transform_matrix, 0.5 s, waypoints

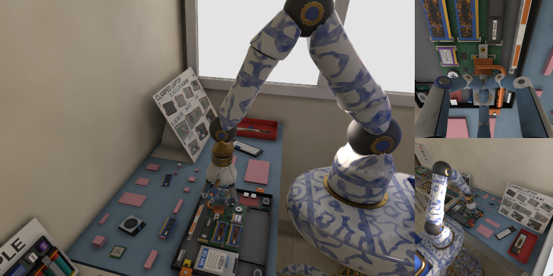R 424 47 825, 0 0 -100, 87 -50 0, 5, tips 0 -10 131, 9 5 132, -10 6 132. Base. Camera 303 649 1401, 23 -84 -50, -97 -26 0
matrix: 0.500 0.866 0.002 0.424 0.866 -0.500 0.003 0.047 0.003 0.000 -1.000 0.825; gripper: 0.005; thumb: 0.000 -0.010 0.131; index: 0.009 0.005 0.132; middle: -0.010 0.006 0.132
base: 0.000 0.000 0.000

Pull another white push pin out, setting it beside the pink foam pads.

matrix: 0.477 0.879 0.000 0.426 0.879 -0.477 0.003 0.046 0.002 -0.002 -1.000 0.836; gripper: 0.004; thumb: 0.000 0.003 0.121; index: -0.011 -0.006 0.114; middle: 0.011 -0.005 0.112
